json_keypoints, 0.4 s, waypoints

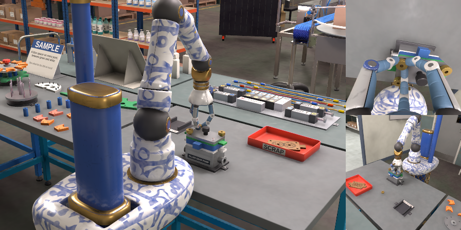R 434 81 132, 0 0 -100, -34 -94 0, 17, tips 0 -18 146, 11 7 144, -15 12 146. Base. Camera -877 -814 784, 73 58 -36, 62 -78 1
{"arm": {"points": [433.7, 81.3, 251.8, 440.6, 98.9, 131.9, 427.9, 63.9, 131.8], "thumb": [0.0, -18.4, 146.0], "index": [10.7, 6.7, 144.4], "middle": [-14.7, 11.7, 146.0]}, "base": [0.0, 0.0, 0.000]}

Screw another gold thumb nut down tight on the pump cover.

{"arm": {"points": [434.5, 80.3, 251.4, 439.0, 90.9, 131.4, 431.4, 69.9, 131.4], "thumb": [0.0, 4.5, 133.0], "index": [-8.3, 1.5, 133.1], "middle": [5.2, -20.0, 124.1]}, "base": [-0.2, 0.0, 0.000]}
